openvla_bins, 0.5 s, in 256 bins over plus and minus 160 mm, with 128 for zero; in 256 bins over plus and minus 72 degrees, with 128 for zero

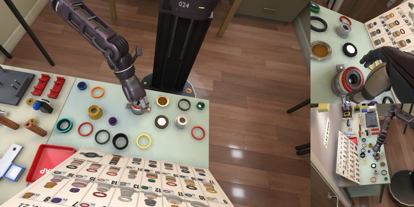R -62 -13 617, -8 45 89, 59 74 -33, 64, tips 13 1 104, 20 77 105, 6 77 105, -8 34 51, -18 33 46. Base. Camera 621, 8 -45 -89

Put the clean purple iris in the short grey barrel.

120 130 121 128 128 128 159 127 133 128 128 125 128 128 126 127 128 128 131 129 128 131 128 128 128
